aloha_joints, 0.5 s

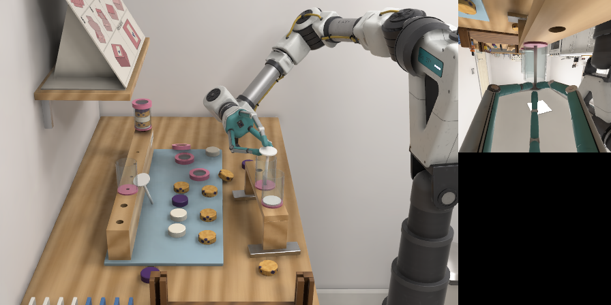R joints 66 71 -105 98 -6 73 -9, 384 -144 201, -23 97 -4, -85 -19 49, 12, tips 0 -11 199, 10 5 199, -12 7 200. Torso joints 414. Base. Camera 685 1235 868, -14 -89 -43, -99 15 1
[1.154, 1.247, -1.838, 1.705, -0.105, 1.279, -0.149, 0.07, 0.000, -0.011, 0.199, 0.010, 0.005, 0.199, -0.012, 0.007, 0.200, 0.414, 0.000, 0.000, 0.000]

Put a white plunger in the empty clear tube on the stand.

[1.167, 1.259, -1.834, 1.682, -0.120, 1.305, -0.134, 0.12, 0.000, -0.017, 0.200, 0.015, 0.009, 0.200, -0.015, 0.008, 0.200, 0.414, 0.000, 0.000, 0.000]
